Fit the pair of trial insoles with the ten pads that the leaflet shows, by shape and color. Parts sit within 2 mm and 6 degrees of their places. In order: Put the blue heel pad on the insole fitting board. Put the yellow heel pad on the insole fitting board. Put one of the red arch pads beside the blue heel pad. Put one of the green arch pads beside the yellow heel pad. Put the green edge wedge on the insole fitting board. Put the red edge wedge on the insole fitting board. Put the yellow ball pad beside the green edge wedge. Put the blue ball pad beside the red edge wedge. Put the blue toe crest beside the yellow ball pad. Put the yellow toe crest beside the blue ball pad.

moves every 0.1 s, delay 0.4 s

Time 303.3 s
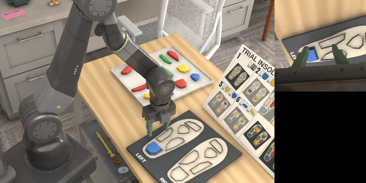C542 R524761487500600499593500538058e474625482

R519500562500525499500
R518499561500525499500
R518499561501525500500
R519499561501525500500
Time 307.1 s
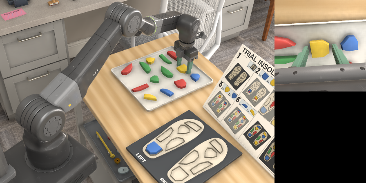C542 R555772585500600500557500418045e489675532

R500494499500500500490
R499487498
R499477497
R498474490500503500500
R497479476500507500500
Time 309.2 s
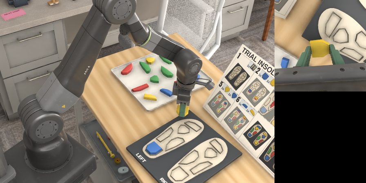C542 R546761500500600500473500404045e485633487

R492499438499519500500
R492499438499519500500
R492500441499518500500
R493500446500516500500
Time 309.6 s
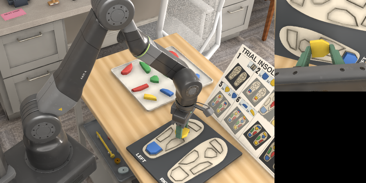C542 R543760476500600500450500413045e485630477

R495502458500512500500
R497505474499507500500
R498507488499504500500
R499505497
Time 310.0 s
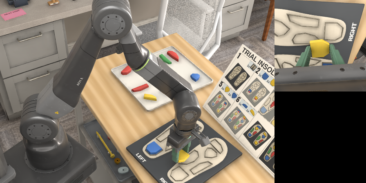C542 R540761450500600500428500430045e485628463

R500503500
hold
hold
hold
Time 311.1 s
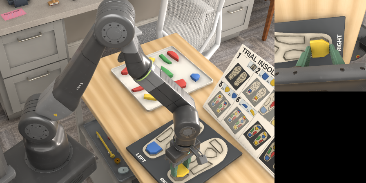C542 R539764440500600500421500438045e487629456

R499507501
R499508501
R498507500
R498505500
R499504500
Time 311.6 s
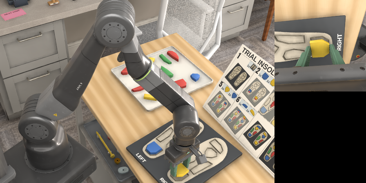C542 R539764440500600500421500438045e488630457

R499503501
R499502500
R499501500
hold
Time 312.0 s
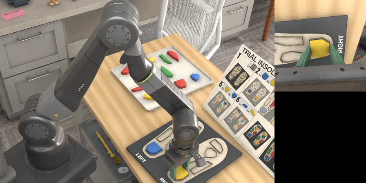C542 R538768440500600500421500438045e491632457

hold
R499499500500499500510
R499499500500500500509
hold
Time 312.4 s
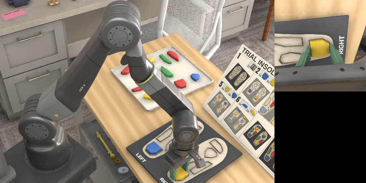C542 R538769440500600500421500438045e491632457

hold
hold
R499496501
R499491501
R499484501500499500500
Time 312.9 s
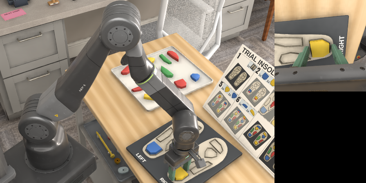C542 R538769440500600500421500438054e491632457

R498480504500498500500
R493485517500494500500
R489492531500488500500
R484497545500483500500
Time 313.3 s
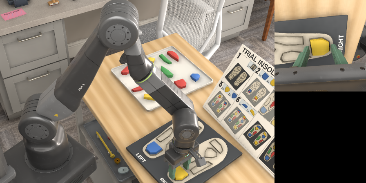C542 R538765440500600500422500438054e488630457

R481498555500479500500
R479499560500477500500
R479500561500476500500
R479500561501476500500
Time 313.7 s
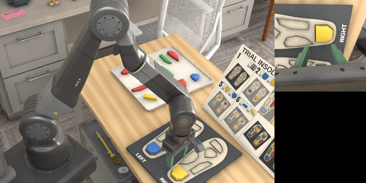C542 R534761453500600500433500426054e482626463

R479499561501477500500
R479499561501477500500
R479500561501476500500
R479500561501476500500
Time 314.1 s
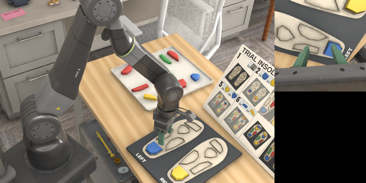C542 R526761480500600499464499407054e475624477

R479500561500476501500
R479499561500477501500
R479500561501477500500
R479500561501476500500
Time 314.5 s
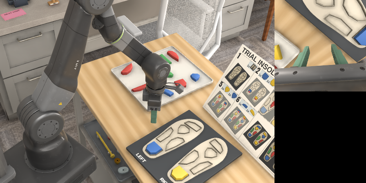C542 R518761503500600499494499400054e470624487

R480499561501476500500
R480499561501476501500
R480500561501477501500
R480500561501477500500
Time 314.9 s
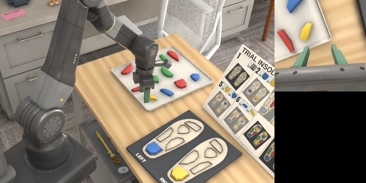C542 R508761533500600499534499406054e462628503

R480501560501477500500
R481504555501478500500
R484508548500481500500
R489507532500488500500
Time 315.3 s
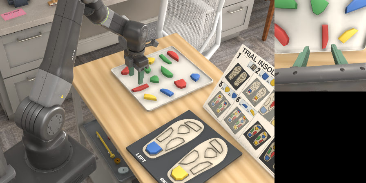C542 R499761560500600499565499424054e457633516

R495505516501494501500
R498501505501497501500
hold
hold
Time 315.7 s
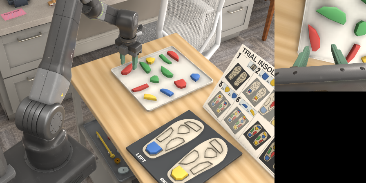C542 R492764581500600499583499444054e453641527

hold
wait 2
R501500498
hold
R501499498
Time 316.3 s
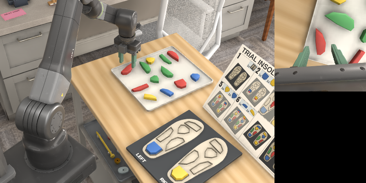C542 R492764583500600499584500446054e453642528

hold
hold
R500502499500500500487
R499505499
R499506500
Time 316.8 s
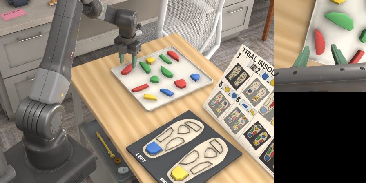C542 R492764582500600499584500446054e453642528

R500505500
R500505499
R500506499
R500508499
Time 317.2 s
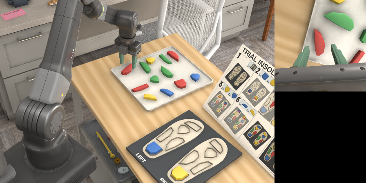C542 R492766582500600499584500446054e454643529

R500510499
R500508499
R500505499
hold
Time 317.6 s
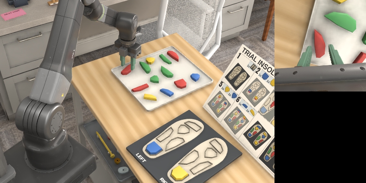C542 R492768582500600499584500446041e454644530

hold
hold
R499500499500500500460
hold
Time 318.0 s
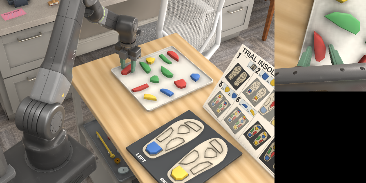C542 R492772582500600499584500446041e455646531

R500499499
hold
hold
hold
R500497499
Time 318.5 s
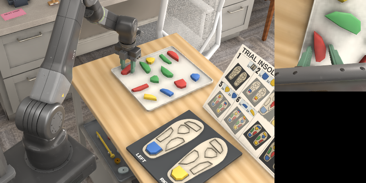C542 R492772582500600499584500446029e455646532

R500494499
R500487499501501500500
R500477498501502500500
R503474491500508500500
R508480479499518500500
